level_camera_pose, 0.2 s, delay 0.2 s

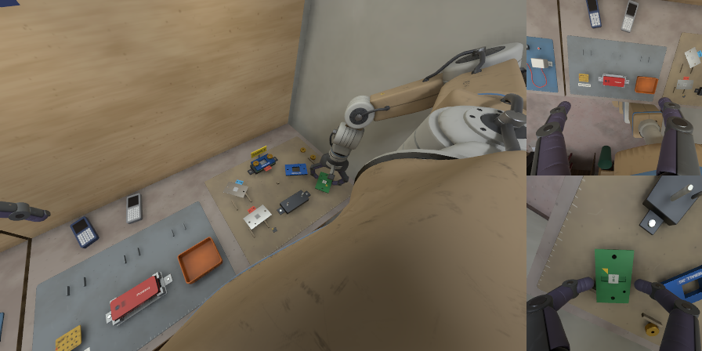R 247 585 391, 0 100 0, -90 0 43, 55, tips 0 -36 135, 0 36 136. L -377 233 49, 0 100 0, 74 0 67, 126, tips 0 75 146, 0 -74 147. Base. Head -42 54. Camera 606, 0 82 58, 100 0 0
R562646348500600500410500543055t500500500i500500500 L406558262500600500574500567126t500500500i500500500 B500500500 E500500

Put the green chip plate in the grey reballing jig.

R562649348500600500410500543050t500503498i500495495 E501500
